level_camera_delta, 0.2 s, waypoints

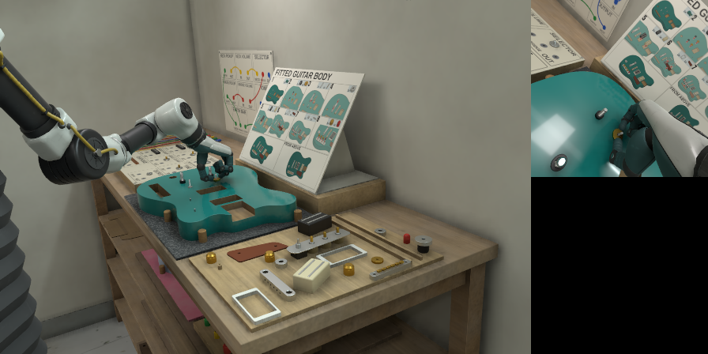R -157 380 1213, 0 100 1, 79 -1 62, 7, tips 17 31 107, 18 62 108, 7 44 72, -10 42 64, -22 41 58. Base. Camera 1272, -2 30 95, 100 7 0

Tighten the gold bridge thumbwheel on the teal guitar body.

R500499501499500500506t497497500i503505500m500500499l500500499 B500500500
